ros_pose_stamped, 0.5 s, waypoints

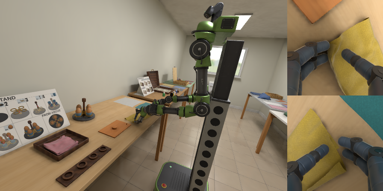R 464 -82 851, 54 0 -84, -62 -67 -40, 17, tips 0 -19 145, 12 13 146, -12 18 147. L 490 179 852, 54 0 -84, 62 -67 40, 19, tips 0 19 145, 12 -17 146, -12 -18 146. Base. Camera 26 1184 1381, 37 -89 -26, -91 -41 11
right_pose: {position: {x: 0.4636, y: -0.0824, z: 0.8513}, orientation: {x: -0.878, y: 0.387, z: -0.258, w: 0.115}}
right_gripper: {position: 0.0172}
right_thumb: {thumb_x: 0.0000, thumb_y: -0.0185, thumb_z: 0.1451}
right_index: {index_x: 0.0115, index_y: 0.0132, index_z: 0.1461}
right_middle: {middle_x: -0.0115, middle_y: 0.0183, middle_z: 0.1469}
left_pose: {position: {x: 0.4895, y: 0.1792, z: 0.8516}, orientation: {x: 0.876, y: 0.391, z: 0.259, w: 0.116}}
left_gripper: {position: 0.0192}
left_thumb: {thumb_x: 0.0000, thumb_y: 0.0189, thumb_z: 0.1453}
left_index: {index_x: 0.0115, index_y: -0.0172, index_z: 0.1465}
left_middle: {middle_x: -0.0115, middle_y: -0.0176, middle_z: 0.1461}
base: {forward: 0.0000, left: 0.0000, turn_left: 0.000}

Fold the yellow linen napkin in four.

right_pose: {position: {x: 0.4551, y: -0.0884, z: 0.8664}, orientation: {x: -0.885, y: 0.375, z: -0.253, w: 0.110}}
right_gripper: {position: 0.0311}
right_thumb: {thumb_x: 0.0000, thumb_y: -0.0250, thumb_z: 0.1456}
right_index: {index_x: 0.0115, index_y: 0.0240, index_z: 0.1467}
right_middle: {middle_x: -0.0115, middle_y: 0.0237, middle_z: 0.1469}
left_pose: {position: {x: 0.4811, y: 0.1853, z: 0.8696}, orientation: {x: 0.886, y: 0.377, z: 0.248, w: 0.107}}
left_gripper: {position: 0.0327}
left_thumb: {thumb_x: 0.0000, thumb_y: 0.0259, thumb_z: 0.1458}
left_index: {index_x: 0.0115, index_y: -0.0247, index_z: 0.1468}
left_middle: {middle_x: -0.0115, middle_y: -0.0246, middle_z: 0.1465}
base: {forward: 0.0000, left: -0.0001, turn_left: 0.000}
